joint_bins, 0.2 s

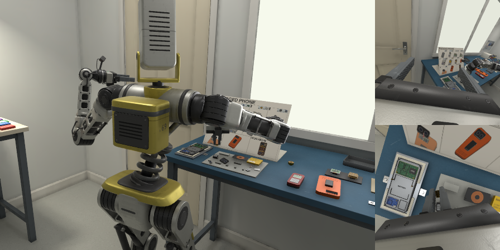R joints 64 42 -72 124 -126 89 52, 425 -110 73, 38 11 -92, 40 -92 5, 12. L joints 7 41 63 130 -70 87 -13, 318 342 362, 77 -64 -7, -64 -77 -1, 110. Torso joints 409. Base. Camera -806 -523 500, 87 41 -26, 44 -90 4

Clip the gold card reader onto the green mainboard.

137 111 119 116 130 124 88 0 128 128 128 128 128 128 128 255 128 128 128 128
